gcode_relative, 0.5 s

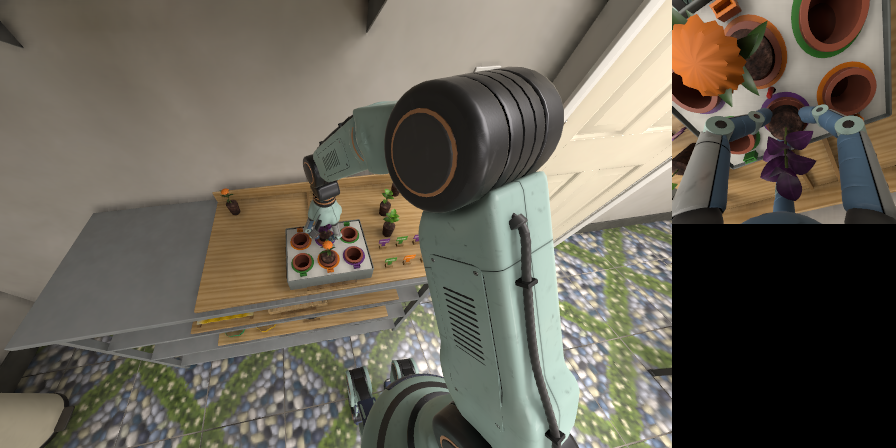R 455 164 92, -1 2 -100, 82 57 0, 34, tips 0 -24 147, 24 14 147, -21 12 146. Base. Camera 48 198 668, 60 -10 -79, -16 -99 0

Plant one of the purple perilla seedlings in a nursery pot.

G91 G1 X-0.4 Y-0.3 Z4.1 A0.0 B0.0 C0.0 S43.7
M100 (thumb) 0.0 -17.2 4.4
M100 (index) 19.7 13.3 7.1
M100 (middle) -16.5 10.0 5.0
